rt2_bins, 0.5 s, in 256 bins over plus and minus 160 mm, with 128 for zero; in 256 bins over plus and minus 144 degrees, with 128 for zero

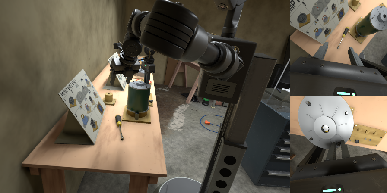R 450 -88 217, 0 0 -100, 67 -74 0, 16. L 476 284 318, 35 -35 -87, -71 -71 0, 65. Base. Camera 179 981 575, 23 -89 -39, -95 -29 10

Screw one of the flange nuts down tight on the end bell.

0 128 128 129 128 128 181 217 128 128 128 128 128 128 105 128 128 128
